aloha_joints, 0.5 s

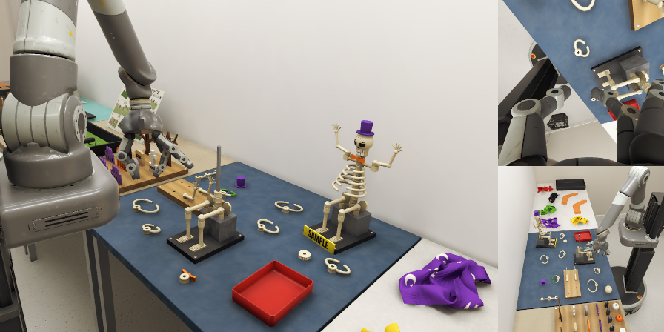R joints -62 19 -16 130 -17 51 55, 320 226 213, -5 -24 -97, 94 -34 3, 37, tips 0 -31 175, 30 122 159, 0 29 178, -30 124 157. Torso joints 834. Base. Camera -13 -755 636, 54 76 -37, 82 -56 5
[-1.078, 0.332, -0.285, 2.264, -0.291, 0.899, 0.953, 0.24, 0.000, -0.031, 0.175, 0.030, 0.122, 0.159, 0.000, 0.029, 0.178, -0.030, 0.124, 0.157, 0.834, 0.000, 0.000, 0.000]

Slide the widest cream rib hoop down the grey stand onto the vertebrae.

[-1.258, 0.606, -0.197, 1.994, -0.486, 0.987, 0.788, 0.24, 0.000, -0.031, 0.175, 0.030, 0.125, 0.156, 0.000, 0.029, 0.178, -0.030, 0.125, 0.157, 0.834, 0.000, 0.000, 0.000]
